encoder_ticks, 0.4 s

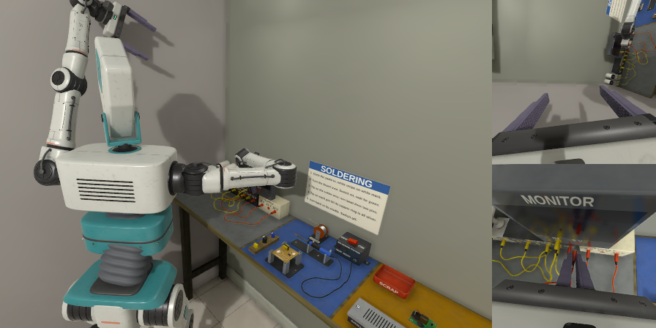R joints 94 80 -98 116 -118 72 88, 493 -437 926, 45 -20 -87, -68 -71 -19, 10. L joints 157 -7 101 8 120 99 -90, 452 41 1616, 62 -64 -45, -51 10 -85, 128. Torso joints 347. Base. Camera -722 -426 1516, 94 2 -34, 4 -100 4
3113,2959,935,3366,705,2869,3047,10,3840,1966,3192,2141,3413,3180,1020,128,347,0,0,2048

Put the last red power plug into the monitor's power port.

3107,2954,933,3344,703,2863,3051,0,3840,1966,3192,2141,3413,3180,1020,128,347,0,0,2048
